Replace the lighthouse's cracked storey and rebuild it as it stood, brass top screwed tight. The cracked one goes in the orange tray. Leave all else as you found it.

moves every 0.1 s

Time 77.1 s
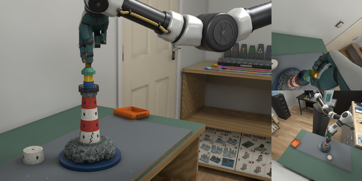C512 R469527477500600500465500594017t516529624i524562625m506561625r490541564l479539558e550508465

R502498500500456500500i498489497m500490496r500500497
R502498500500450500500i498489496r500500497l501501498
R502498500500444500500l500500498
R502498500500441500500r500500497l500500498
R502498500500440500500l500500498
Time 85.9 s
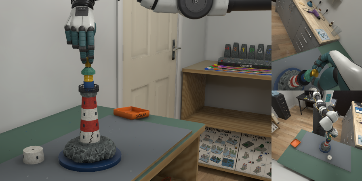C512 R468526477501600500505500400017t515530624i524563625m506562625r490543556l478542551e541488492

R502499499500512500500t500499500i500501500m500501500
R502499500500516501500t500497500i500503500m500503500
R502499500500517500500i500503500
R503498499500523500500i500502500m500502500
R503498499500531500500
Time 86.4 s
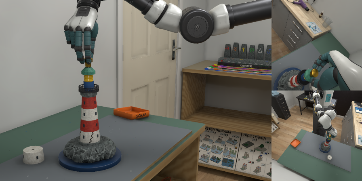C512 R468526477501600500476500403023t515527624i524566625m506565625r490543556l478542551e544506496

R503498499500535500500t500499500m500502500r500499501l500499501
R502498499500542500500r500499502l501498504
R502498498500550500500i500501500r500498506l500499503
R502499498500557500500r500500504l501498505
R501498498500559501500r500499503l501499504
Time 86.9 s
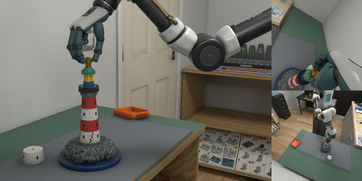C512 R469526478501600499413500451026t514527624i524567625m506567625r490541560l478540554e552524491

R501498498501560500500r500500502
R502498499501560500500m500501500r500500502l501499502
R502499499501561499500r500500502l500500502
R501499499501562499500r500500502
R501498498502559500500r500500502
